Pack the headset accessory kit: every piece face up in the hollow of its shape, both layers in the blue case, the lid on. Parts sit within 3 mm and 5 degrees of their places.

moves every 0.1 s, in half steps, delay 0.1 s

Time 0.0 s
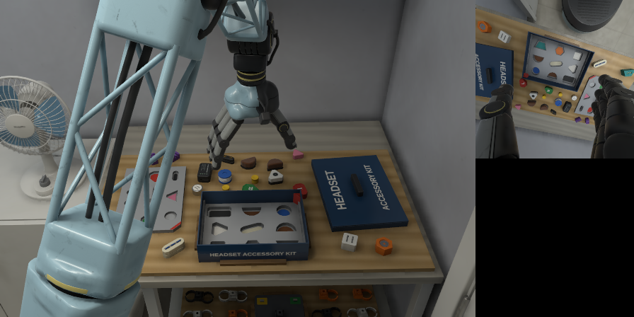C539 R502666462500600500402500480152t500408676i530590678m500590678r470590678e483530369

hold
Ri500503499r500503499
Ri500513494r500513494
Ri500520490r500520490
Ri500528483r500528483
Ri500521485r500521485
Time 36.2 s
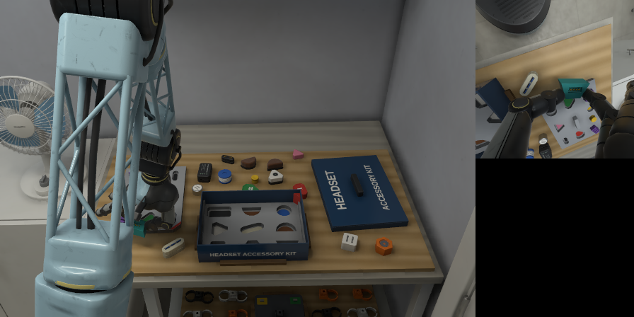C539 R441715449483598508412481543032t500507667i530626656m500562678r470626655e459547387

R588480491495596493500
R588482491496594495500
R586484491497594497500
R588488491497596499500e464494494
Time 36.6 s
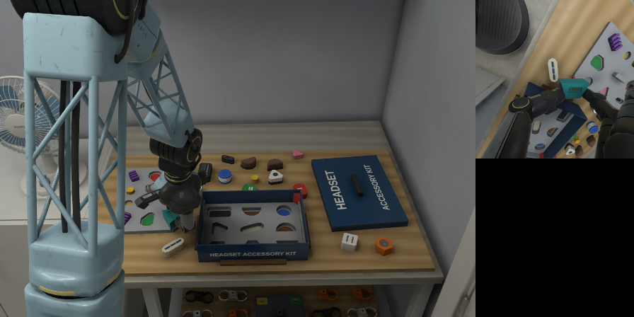C539 R460711447493599514460484590032t500507667i530626656m500562678r470626655e453543380

R588492491499596498500e465498503
R588496491501594497500e468502512
R588500491503594497500
R588508491504596494500
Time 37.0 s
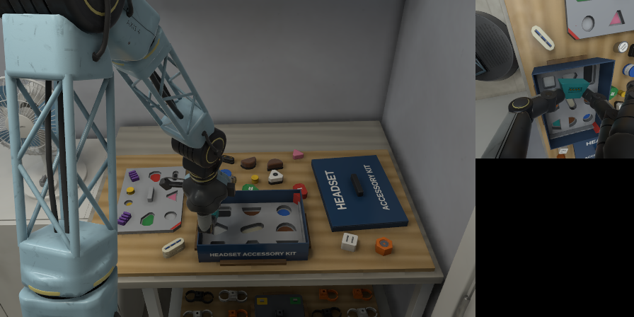C539 R479709445503599516527484595032t500507667i530626656m500562678r470626655e447542379

R589514492506596493500
R589518492505594492500
R589522492505594490500
R583524495503590486500
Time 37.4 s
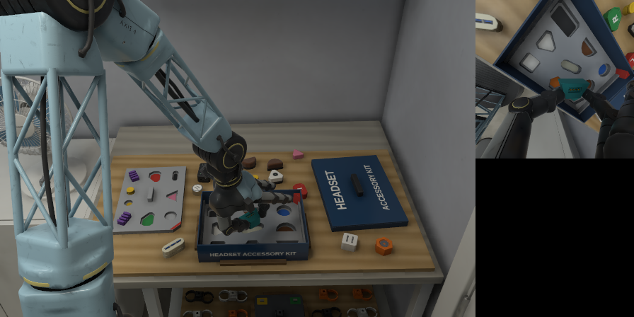C539 R497711443516598513581479555032t500507667i530626656m500562678r470626655e441546388

R575524495501582487500
R561518498500562487500
R542512499500542489500
R521506499500520494500
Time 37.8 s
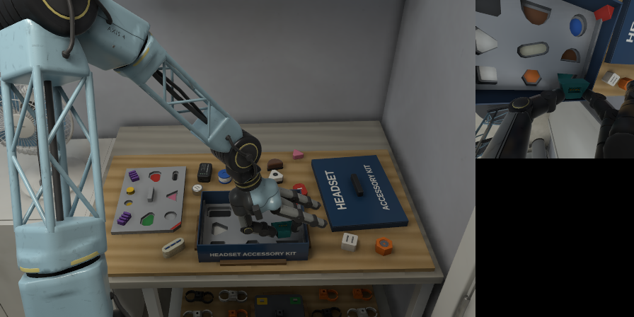C539 R512715442528596502596472506032t500507667i530626656m500562678r470626655e430557404

hold
hold
hold
R498500501499500498500
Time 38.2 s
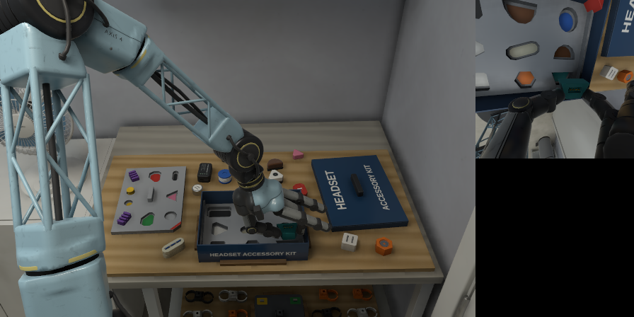C539 R514716441529596501596471500032t500507667i530626656m500562678r470626655e427561408

hold
R500510500500500500500
R500526500499500503500
R500540500
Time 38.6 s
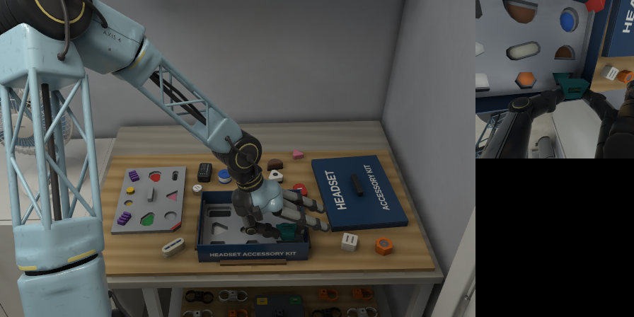C539 R514717441530596500596470500032t500507667i530626656m500562678r470626655e426561409

R500544500501500502500
R499536498501500502500
R501526497
R500516500
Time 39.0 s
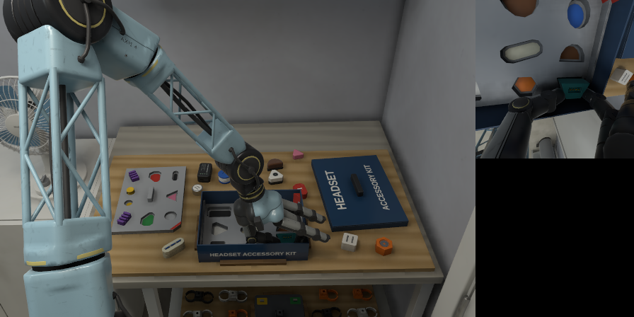C539 R514725441528596500596472500032t500507667i530626656m500562678r470626655e431565413

R498508501
hold
hold
Rt500489504m500508500
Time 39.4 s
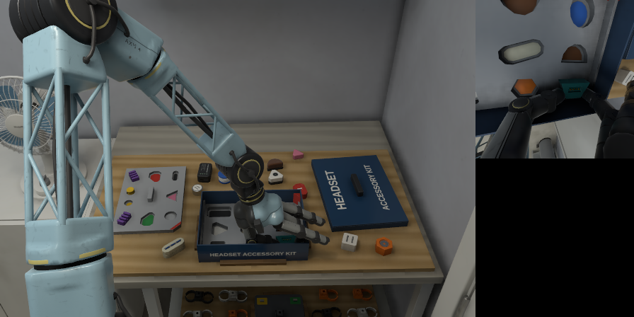C539 R514727441528596500596472500031t500507667i530626656m500562678r470626655e433566415

Rt500488504m500510499
Rt500487504m500512498
Rt500485506m500506499
Rt500485507
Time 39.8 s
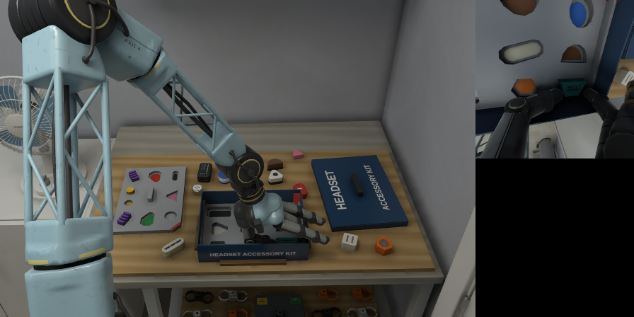C539 R514726441528596500596472500044t500501667i530626656m500568678r470626655e433565414

Rt500488506m500504500
Rt500492505m500503501
Rt500496504m500502501
Rt500497504
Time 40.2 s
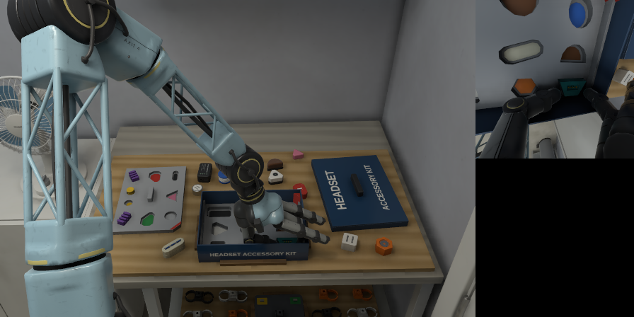C539 R514726442528596500596472500045t500499668i530626656m500568679r470626655e433565414

hold
hold
Rm500499499
R502502499m500500498
R502482499m500499499
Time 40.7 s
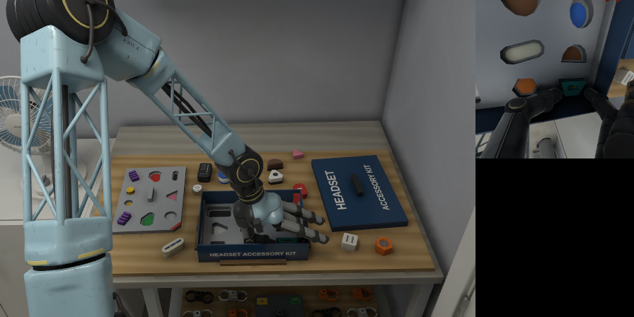C539 R513726442528596500596472500044t500501668i530626656m500568679r470626655e432565414

R501458502
R497430510501500502500
R495416526500502504500e457476465
R488434564499500509500m500501500e466496489
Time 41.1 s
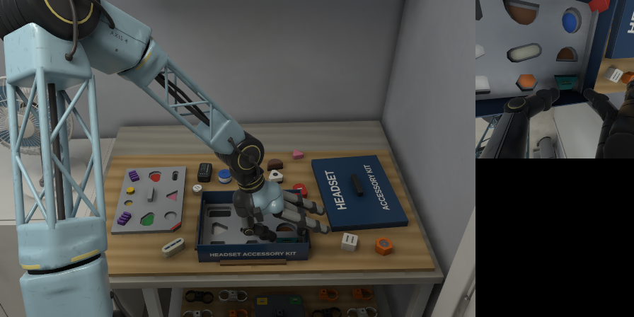C539 R513716443527596501596473500048t500497671i530626656m500568678r470626655e429562409

R480460606499500515500e486518520
R477480626498500518500
R475486629499500520500
R473496628501500519500
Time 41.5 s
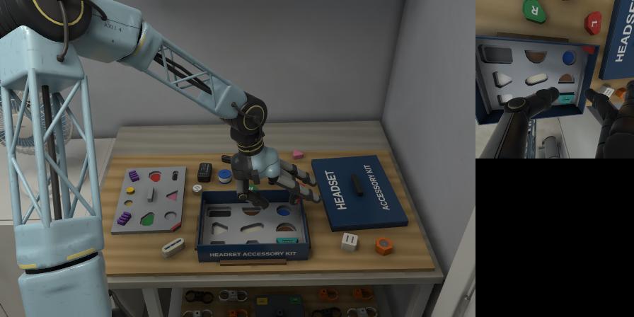C539 R509708464517598499598483500048t500497671i530626655m500568678r470626655e425563411

R473508628503500518500
R476526620503500518500
R480538606502500516500
R486544571502500512500
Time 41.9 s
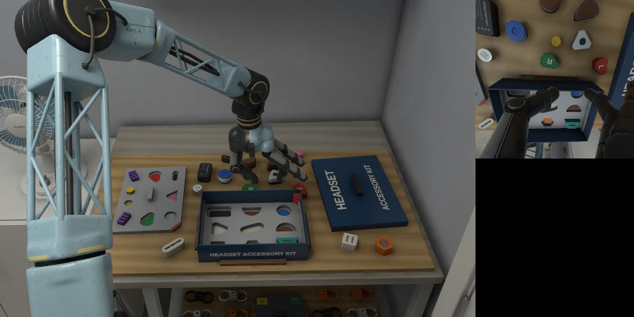C539 R503710489505600499600495500048t500497671i530626655m500568678r470626655e429574422

R491542540503500507500
R497526514
R500510504
hold
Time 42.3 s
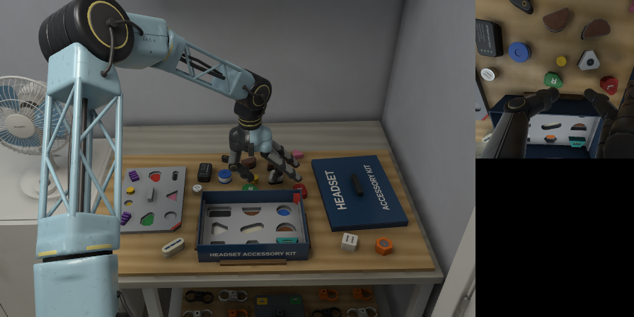C539 R502717496501600500600499500048t500497671i530626655m500568678r470626655e434582429

hold
Rt500487503m500487501
hold
Rt500487503m500487501
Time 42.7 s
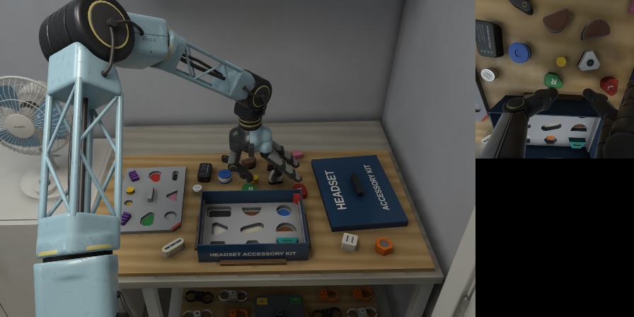C539 R502717496501600500600499500048t500491673i530626655m500562679r470626655e434581429

Rt500487502m500488500
Rt500487502m500488500
Rt500487501m500488499
Rt500487500m500492499
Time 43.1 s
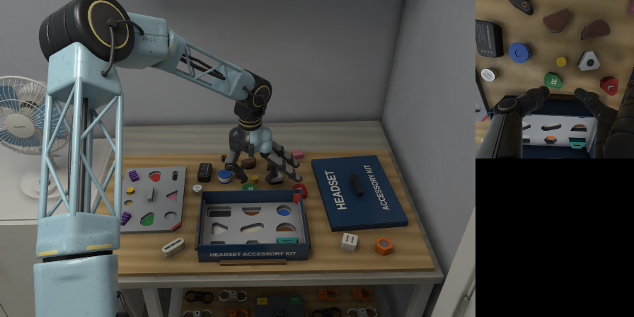C539 R502717496501600500600499500048t500476676i530626655m500547679r470626655e434581429

Rt500487500
Rt500487500m500498500
Rt500490500
hold
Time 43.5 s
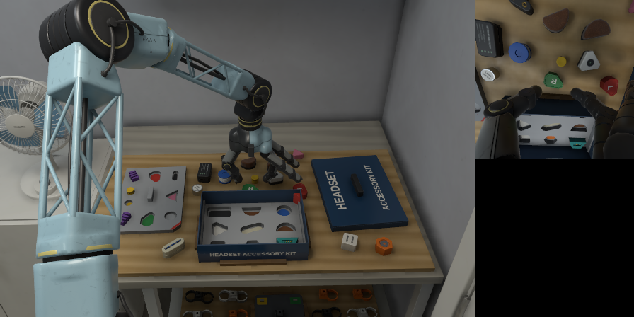C539 R502717496501600500600499500056t500462676i530626655m500541678r470626655e434581429

hold
R498524501500498500500e498516511
R498548501500496500500
R498556501
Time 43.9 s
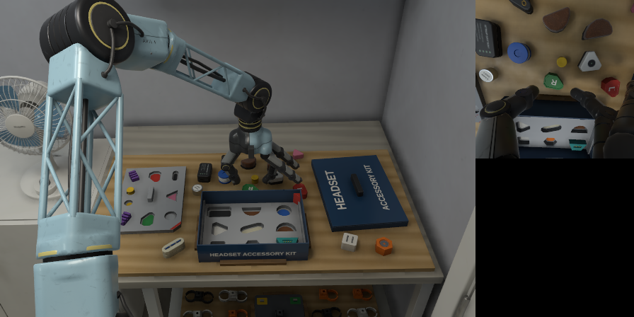C539 R502720496501600500600499500060t500458676i530626655m500541678r470626655e434582430

R501540502500498500500
R500522500
hold
hold
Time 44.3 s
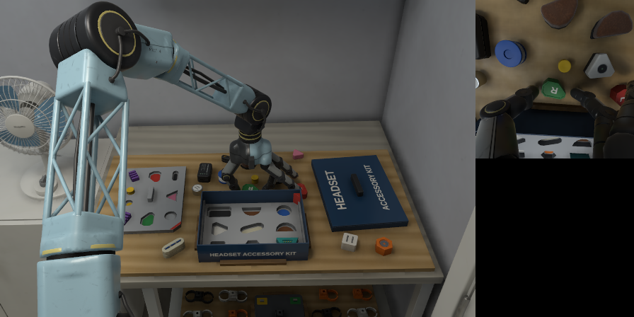C539 R502728497501600500600499502060t500458676i530626655m500541678r470626655e435587433

hold
hold
Rt500508500m500491500
Rm500492500
Rm500492500
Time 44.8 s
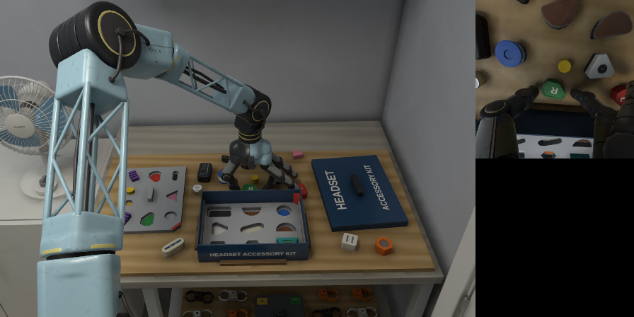C539 R502728497501600500600499502057t500459676i530626655m500539678r470626655e435587433

Rt500503500m500494500
Rt500502500m500493500
Rt500504500m500491499
Rt500505500m500490499
Rt500507500m500489498
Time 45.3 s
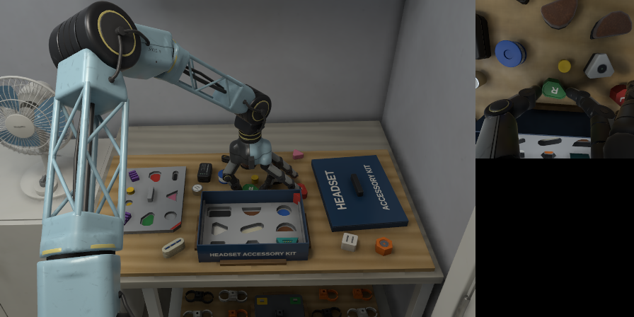C539 R502727497501600500600499502044t500464676i530626655m500531679r470626655e435587433

Rt500508499m500488497
Rt500509498
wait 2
R499478498
R495454498500496500500
R471432490500480500500
R443428479500460500500
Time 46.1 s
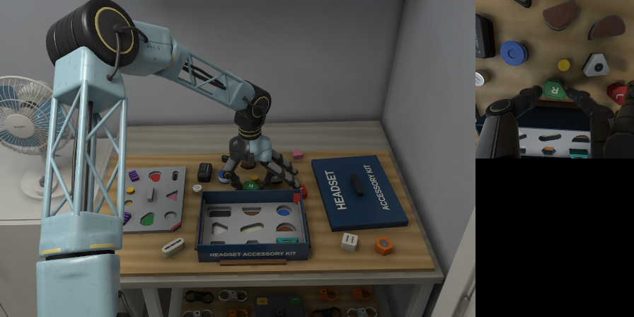C539 R501723497501600500600499503043t500465677i530626655m500531679r470626655e435584431

R416432469500442500500
R399444463498428501500e463428430
R389462460498420501500e464438432
R382480459498416501500e472446438
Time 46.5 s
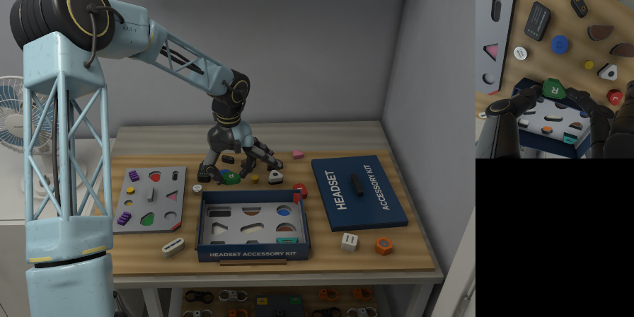C539 R486710491501600501592499540043t500465677i530626655m500531679r470626655e429569418

R381500457498416501500
R382514459498416501500
R385524460497416499500
R387526459497418499500
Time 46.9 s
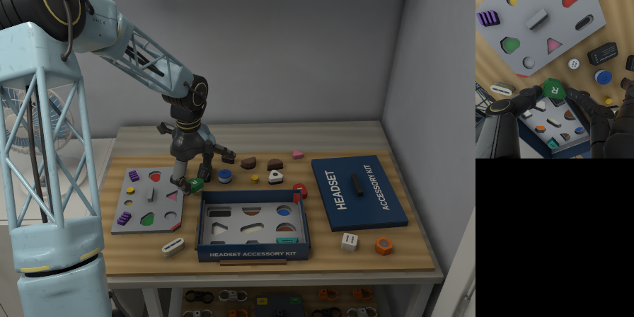C539 R461709482500600501552499585043t500465677i530626655m500531679r470626655e424560406

R391526460498424501500
R401524464499430503500
R424518473501446502500
R450512480500464500500
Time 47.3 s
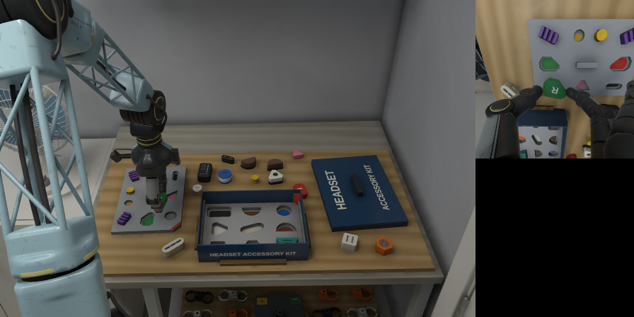C539 R439714474501600500498500600043t500465677i530626655m500531679r470626655e421557401

R475506490500482500500
hold
R500500500
hold
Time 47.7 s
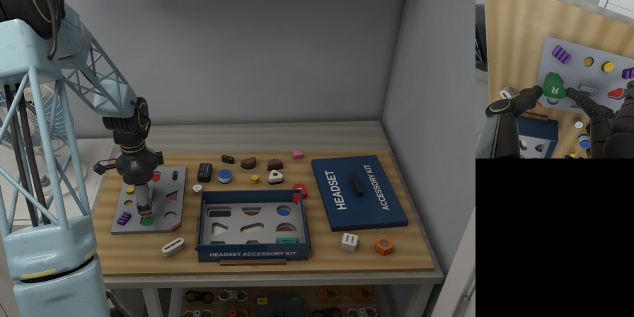C539 R432716472501600500480500598043t500465677i530626655m500531679r470626655e420556400

R500502500
R501516502498500501500
R501530502
R501538502
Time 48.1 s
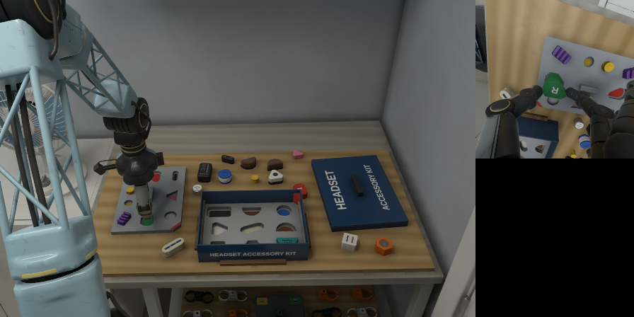C539 R432717472501600500481500598043t500465677i530626655m500531679r470626655e420557401

R500534500
R499526498
R500518500501500502500
R500510500
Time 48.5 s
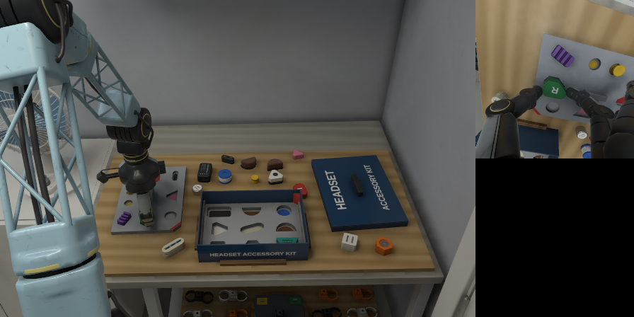C539 R432724472501600499481501598043t500465676i530626655m500531679r470626655e420560406

hold
hold
hold
Rt500500499m500498500
Rt500499500m500499500
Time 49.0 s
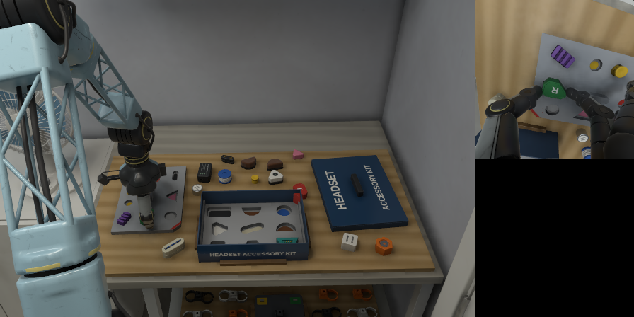C539 R432725472500600500481500598043t500465677i530626655m500531679r470626655e420561407

Rm500501500
hold
Rt500499500m500501500
Rm500501500
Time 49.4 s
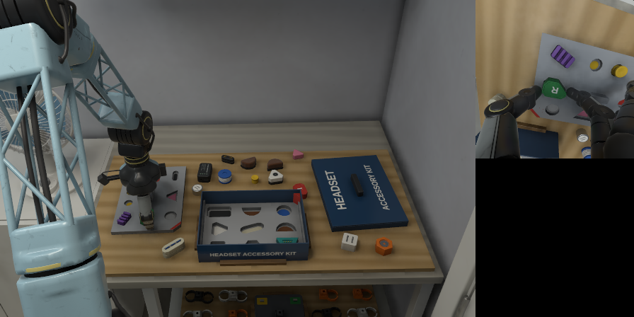C539 R432725472500600500481500598047t500463677i530626655m500533679r470626655e420561407

Rt500495500m500505500
Rt500494500i500499501m500507499r500499501
Rt500496500m500505499
Rt500500499m500502499
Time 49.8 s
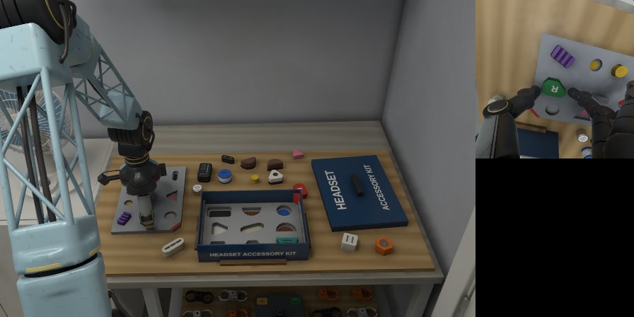C539 R432725472500600500481500598054t500460677i530626656m500537679r470626655e420561407

Rm500500499r500499501
hold
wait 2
R506480504500496500500t500503500m500497500
R516458513500490500500t500505500m500495500
